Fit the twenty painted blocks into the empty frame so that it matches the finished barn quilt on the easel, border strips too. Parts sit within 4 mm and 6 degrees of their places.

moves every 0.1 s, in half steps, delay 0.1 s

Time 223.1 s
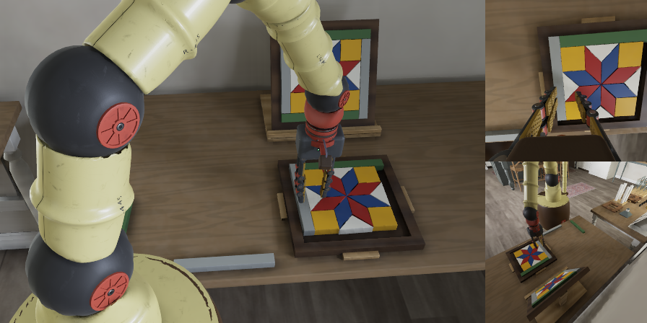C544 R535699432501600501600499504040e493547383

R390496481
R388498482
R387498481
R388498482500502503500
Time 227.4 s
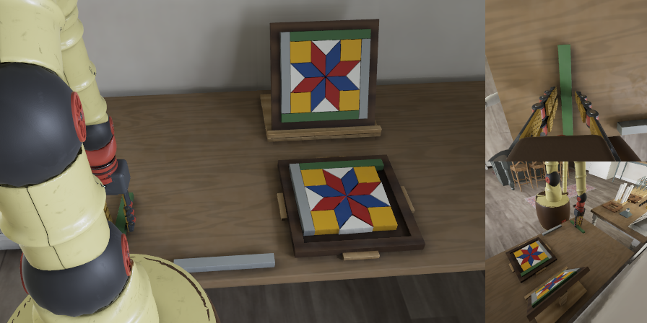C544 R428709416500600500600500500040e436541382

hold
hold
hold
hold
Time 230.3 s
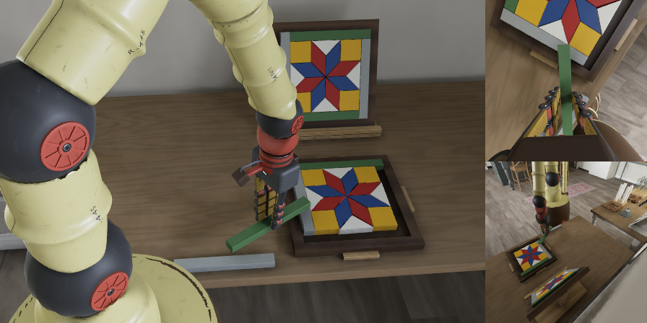C544 R513696411499600500558501419024e480537370

R607502493499536496500
R609504495499536496500
R606506494499534498500
R599506492499534498500
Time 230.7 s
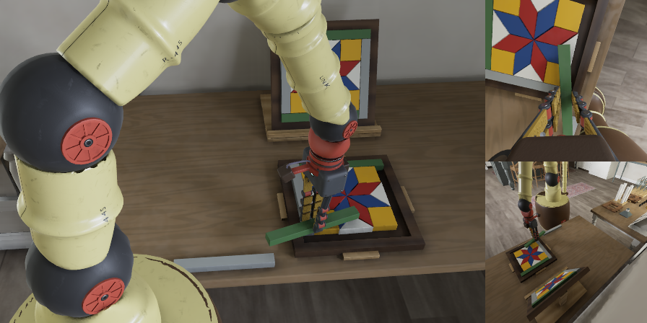C544 R539697409500600501532501405024e493542370

R582506493500530497500
R559504494500524497500
R533500496500516497500
R516498500
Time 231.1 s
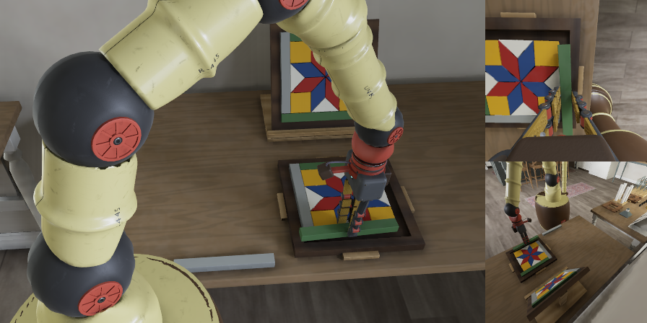C544 R557699408499600500511500401024e503547371

hold
R500496500
hold
hold
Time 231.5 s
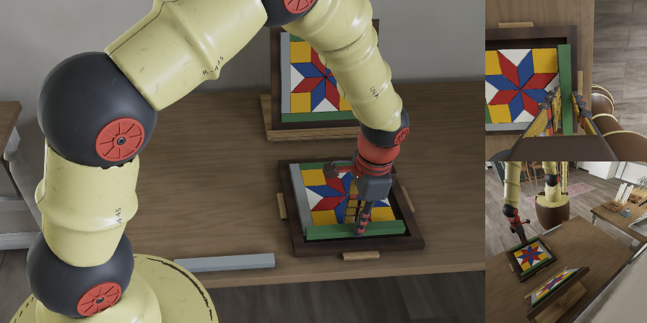C544 R560699408500600500508500400024e504548371

hold
hold
hold
R495496497
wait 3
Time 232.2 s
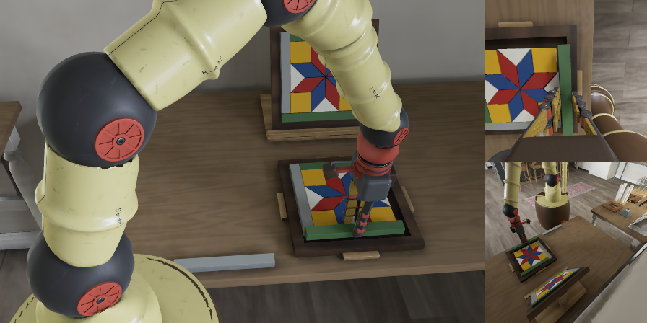C544 R559699408500600500508500400024e504548371

hold
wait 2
R497500500
R498506501
R500512500
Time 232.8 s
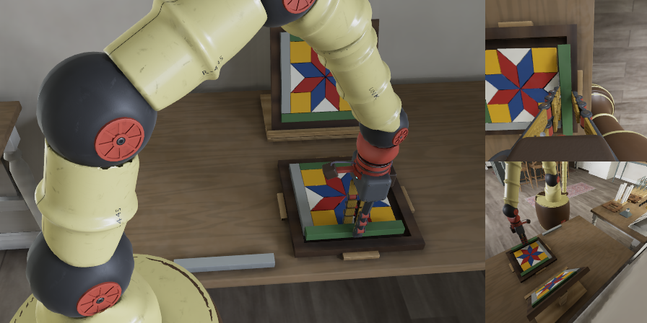C544 R559700408500600500508500400024e504548371

R500514500
R497510503
R497502505
R498498507
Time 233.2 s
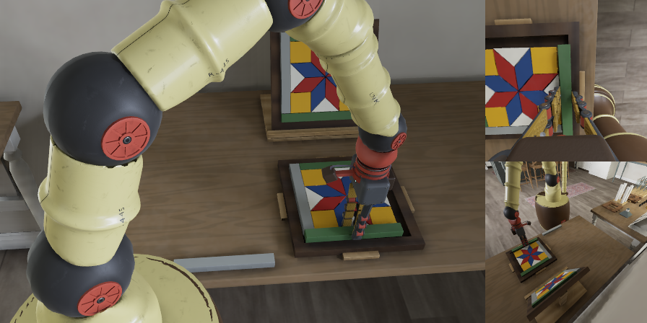C544 R559703409500600500508500400024e506550372

R498498504
hold
R497498500
R497500500
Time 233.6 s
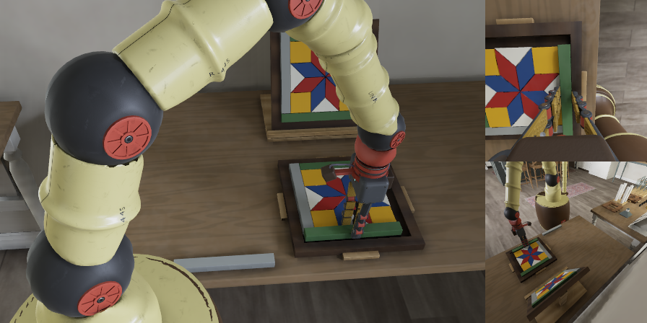C544 R559703410500600500508500400024e506551373

R499502498
R499500498
R499500498500500500510
R499498498500500500506
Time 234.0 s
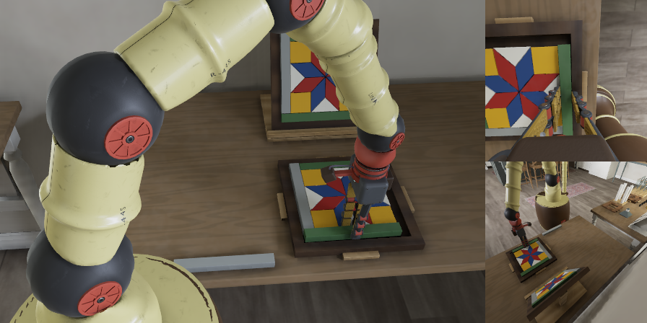C544 R559704411500600500508500400024e506551373

hold
hold
hold
hold
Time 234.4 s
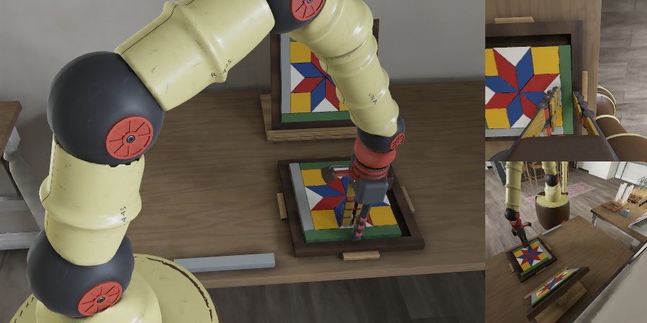C544 R559704411500600500508500400030e506551374

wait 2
R497490497
R495482497
R485474494
R470472491500500500509
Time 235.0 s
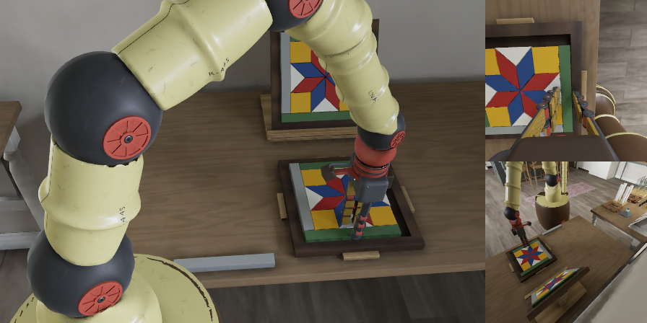C544 R559703410500600500508500400030e505550373

R446478487
R424484482
R409490476
R405494474
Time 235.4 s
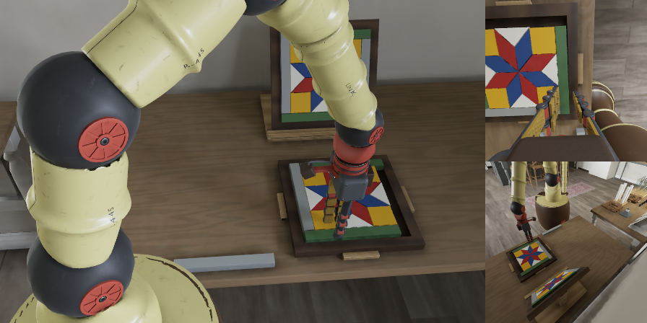C544 R548699408501600500508500400030e498544370

R402498474
R400498475
R400498475
R399498474
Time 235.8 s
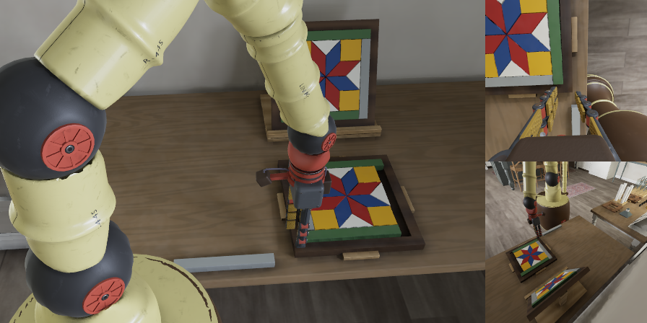C544 R525698402501600500508500400039e487539367

R399500474
R402502474
R406504476
R410506478
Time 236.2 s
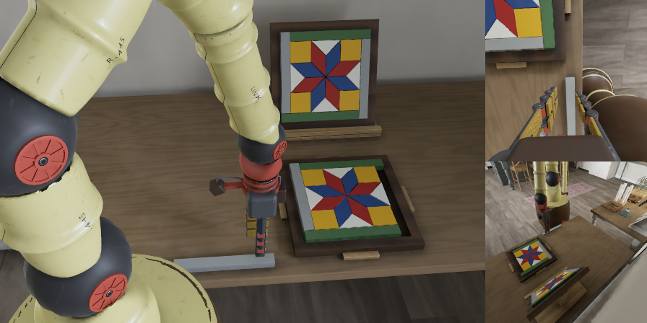C544 R506699398501600500508500400039e476535364

R425504481
R445502486
R467502491
R485500494
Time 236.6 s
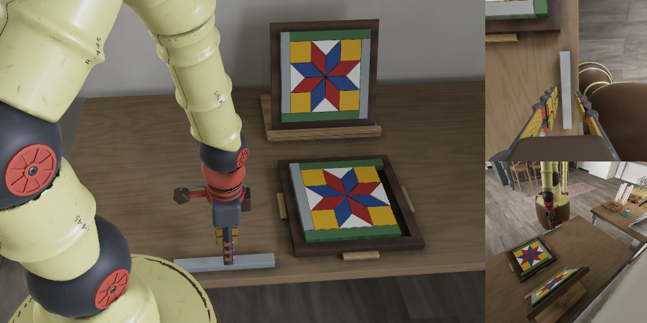C544 R489700393501600500508500400039e468533363

R495498497
hold
hold
hold
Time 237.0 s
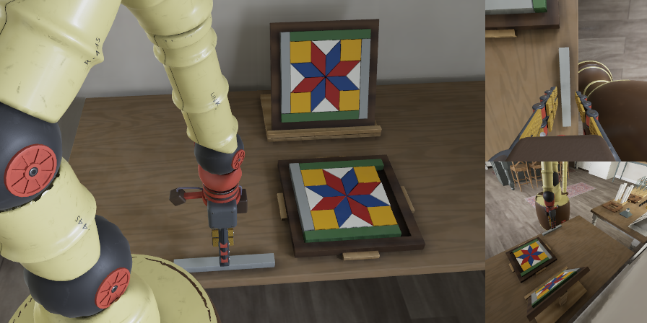C544 R488700393500600500508500400039e467533363

hold
hold
R497510500
R496524501500502500500
R497532500
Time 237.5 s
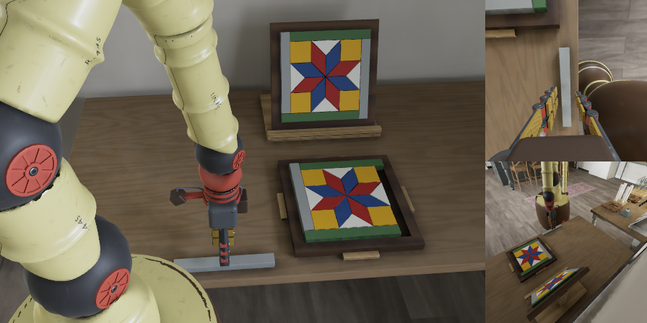C544 R488701393500600500508500400039e468534364

R499532498
R499520498
R499508498
hold
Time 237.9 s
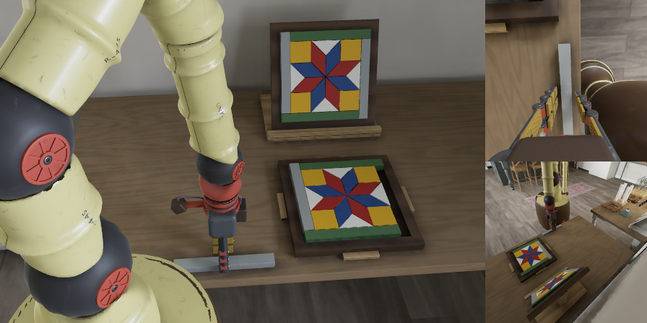C544 R488708394500600500507500400039e472538369

hold
hold
R500498497500500500479
hold
hold
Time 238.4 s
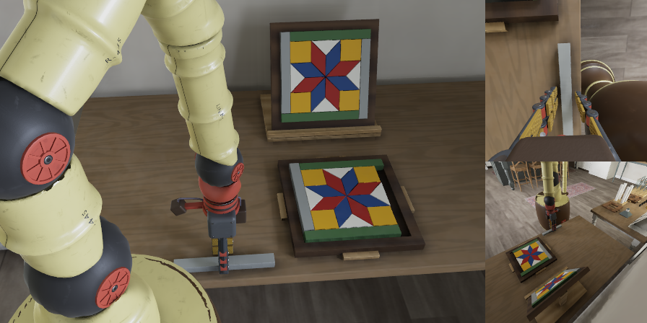C544 R488708393500600500507500400039e472538369

hold
hold
hold
hold
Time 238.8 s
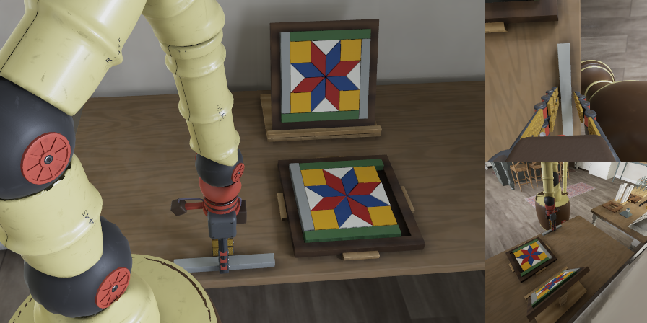C544 R488709393500600500507500400034e472539369

hold
hold
R499496498500500500492
R499488498
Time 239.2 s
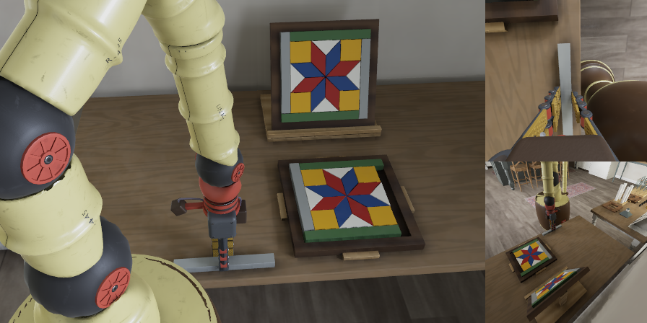C544 R488709393500600500507500400024e472539369

R499474498
R502458499
R504448499500498500500
R515450506500492500500
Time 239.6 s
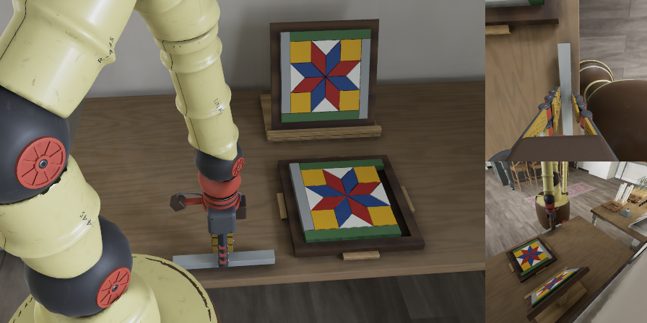C544 R488704393500600500507500400024e469535366

R531462513500484500500
R553476521498474501500
R571488528500468500500
R580494533500466500500
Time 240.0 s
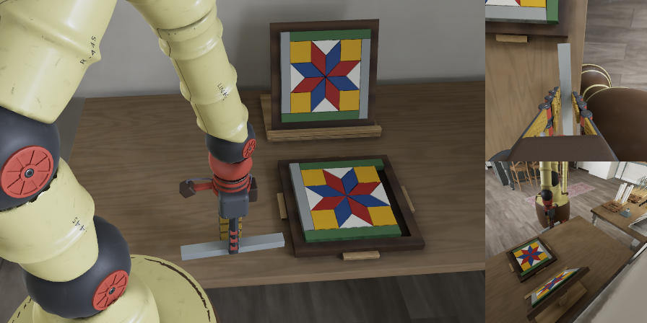C544 R494696396500600500519500402024e469531361

R583496533500464497500
R583496533500464497500
R582496532500464497500
R583496533500464497500
